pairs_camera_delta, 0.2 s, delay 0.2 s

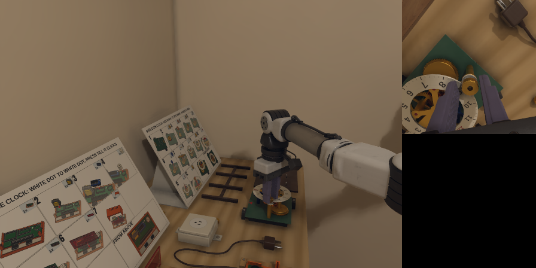R 203 182 811, 1 96 29, -78 19 -60, 26. Base. Camera 1305, -2 -96 -29

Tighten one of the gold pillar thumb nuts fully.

position x=+0 y=+0 z=+0 rotation rx=-0.6 ry=-49.4 rz=-15.2
